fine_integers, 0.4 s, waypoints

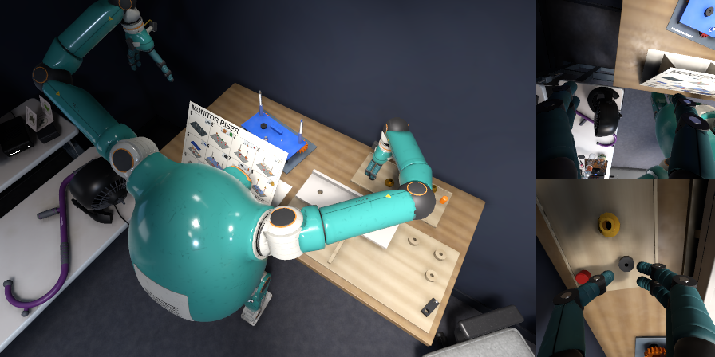R 530 -374 903, 1 1 -100, -97 24 -1, 31, tips 0 -25 145, 12 23 146, -12 23 146. L 332 410 1216, -1 -1 -100, 0 -100 1, 126, tips 0 75 145, 12 -74 147, -12 -74 147. Base. Camera -220 -358 1876, 46 28 -84, 48 -88 -3
53027,-37419,90265,-19222,24643,98,3059,0,-2470,14535,1152,2300,14635,-1151,2298,14634,33183,40963,121604,31354,-15,-118,12610,0,7514,14545,1152,-7404,14655,-1151,-7405,14655,0,0,0

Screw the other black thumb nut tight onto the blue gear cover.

52915,-37663,86822,-19136,24715,118,3029,0,-2449,14539,1152,2309,14629,-1151,2308,14628,33203,40972,121584,31354,-14,-127,12610,0,7514,14544,1152,-7404,14655,-1151,-7405,14655,5,0,0
